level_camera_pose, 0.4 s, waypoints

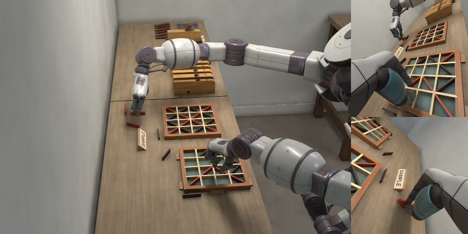R -187 1038 1609, -20 98 -6, -13 -9 -99, 0, tips 21 48 153, 25 70 155, 9 54 84. L 143 1029 1205, -8 99 12, 66 14 -74, 5, tips 22 -40 153, 24 -76 155, 9 -54 93. Base. Camera 1109, -1 55 83, 100 2 0
R453760652480598494487491401000t500500500i500500500m500500500 L536757551492599512566514426005t500500500i500500500m500500500 B500500500

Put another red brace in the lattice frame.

R480758624480598498462491408000t501503498i501497499m500500501 L512762534495597523532523408005i500500499
